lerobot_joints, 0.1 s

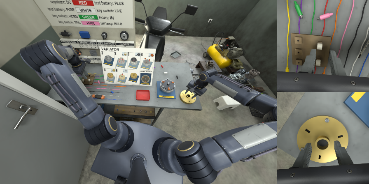R joints 42 51 58 95 -67 73 -110, 495 -260 50, 0 0 -100, 54 84 0, 48. L joints 36 31 -12 74 -8 61 -115, 403 583 93, 0 0 -100, -95 -31 0, 28. Torso joints 528. Base. Head 17 59. Camera 39 20 676, 50 15 -85, 29 -96 0
{"right_j1.pos": 42.5, "right_j2.pos": 51.5, "right_j3.pos": 57.8, "right_j4.pos": 95.2, "right_j5.pos": -66.9, "right_j6.pos": 72.9, "right_j7.pos": -110.1, "right_grip.pos": 43, "left_j1.pos": 36.2, "left_j2.pos": 30.7, "left_j3.pos": -12.5, "left_j4.pos": 74.2, "left_j5.pos": -8.1, "left_j6.pos": 61.2, "left_j7.pos": -115.2, "left_grip.pos": 26, "t1.pos": 527.7, "forward.pos": 0.0, "left.pos": 0.0, "turn_left.pos": 0.0, "pan.pos": 16.8, "tilt.pos": 58.6}

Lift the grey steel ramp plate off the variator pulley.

{"right_j1.pos": 40.3, "right_j2.pos": 48.4, "right_j3.pos": 59.0, "right_j4.pos": 94.1, "right_j5.pos": -63.1, "right_j6.pos": 75.7, "right_j7.pos": -106.4, "right_grip.pos": 37, "left_j1.pos": 36.2, "left_j2.pos": 30.7, "left_j3.pos": -12.5, "left_j4.pos": 74.2, "left_j5.pos": -8.1, "left_j6.pos": 61.2, "left_j7.pos": -115.2, "left_grip.pos": 26, "t1.pos": 527.7, "forward.pos": 0.0, "left.pos": 0.0, "turn_left.pos": 0.0, "pan.pos": 16.8, "tilt.pos": 58.6}
